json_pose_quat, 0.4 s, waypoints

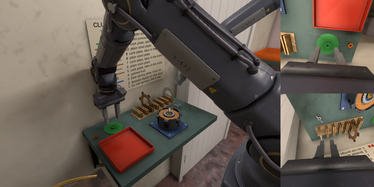R 519 16 136, 47 24 -85, -14 97 19, 16. L 536 349 50, 0 0 -100, -15 99 0, 41. Base. Camera 19 495 408, 79 -43 -43, -49 -87 -4
{"right": {"position": [0.519, 0.016, 0.136], "rotation": [0.247, -0.046, 0.961, 0.111], "gripper": 0.016}, "left": {"position": [0.536, 0.349, 0.050], "rotation": [0.001, -0.076, 0.997, -0.002], "gripper": 0.041}, "base": [0.000, 0.000, 0.000]}

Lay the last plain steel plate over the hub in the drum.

{"right": {"position": [0.556, 0.008, 0.104], "rotation": [0.259, -0.073, 0.963, 0.020]}, "left": {"position": [0.536, 0.350, 0.050]}}
